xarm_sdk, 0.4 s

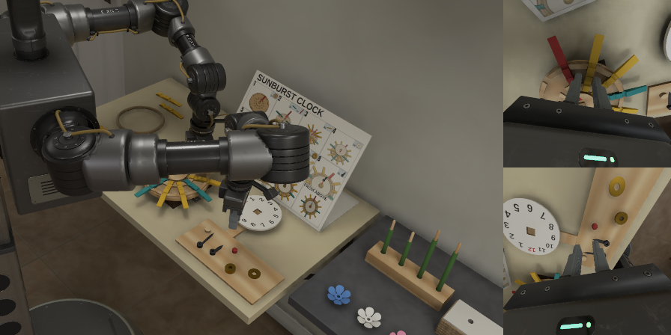R 451 -200 97, 0 0 -100, -64 -77 0, 21. L 473 74 64, 0 0 -100, -18 -98 0, 21. Base. Camera -76 -1122 1138, 40 66 -63, 89 -44 10
right.set_servo_cartesian([451.3, -199.9, 97.1, 179.8, 0.1, -39.5])
right.set_gripper_position(163)
left.set_servo_cartesian([473.1, 74.4, 63.8, 180.0, -0.1, -10.6])
left.set_gripper_position(166)
base.move(0.0, 0.0, 0.0)

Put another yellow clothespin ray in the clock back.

right.set_servo_cartesian([451.2, -199.7, 97.2, 179.8, 0.1, -39.5])
left.set_servo_cartesian([483.0, 161.1, 77.8, 180.1, 0.3, -23.9])
